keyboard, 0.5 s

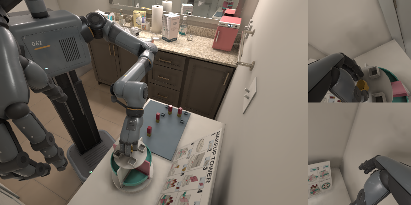R -142 191 152, 15 97 18, 24 14 -96, 96, tips 17 -13 122, 29 106 123, 6 107 125, -18 107 121. L -83 552 345, -1 100 1, 13 0 99, 33, tips 17 -22 123, 26 -71 124, 6 -71 124, -13 -40 67. Camera 769, 2 68 74, 100 -3 0

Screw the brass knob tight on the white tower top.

L> d1 f1 s2 q56
